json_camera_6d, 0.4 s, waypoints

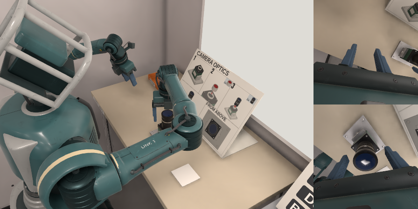R 44 53 1143, 2 79 61, 100 -3 1, 89. L -116 -106 1254, 26 62 74, 67 43 -60, 44. Base. Camera 854, -2 -80 -60
{"right": {"position": [0.044, 0.053, 1.143], "rotation": [-0.028, -0.610, 0.792, 0.999, -0.035, 0.009], "gripper": 0.089}, "left": {"position": [-0.116, -0.106, 1.254], "rotation": [0.696, -0.651, 0.304, 0.669, 0.434, -0.603], "gripper": 0.044}, "base": [0.000, 0.000, 0.000]}

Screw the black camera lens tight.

{"right": {"position": [0.043, 0.016, 1.112], "rotation": [-0.027, -0.610, 0.792, 0.999, -0.033, 0.008], "gripper": 0.089}, "left": {"position": [-0.116, -0.106, 1.254], "rotation": [0.696, -0.651, 0.304, 0.669, 0.434, -0.603], "gripper": 0.044}, "base": [0.000, 0.000, 0.000]}
